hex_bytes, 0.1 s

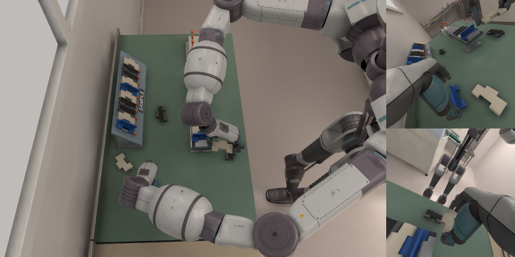R 130 1155 639, -4 100 0, 99 4 -11, 76, tips 22 9 153, 30 106 155, 6 106 155. L -148 1217 495, 0 100 0, -4 0 -100, 94, tips 21 -1 153, 30 -115 155, 6 -115 155. Base. Camera 1282, 1 85 53, 100 -1 0

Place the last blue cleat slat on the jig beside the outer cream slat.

90A7847DC8147FF7D07C7800800800800800800800800800800800800800800800376800800800800800800800800800800800800
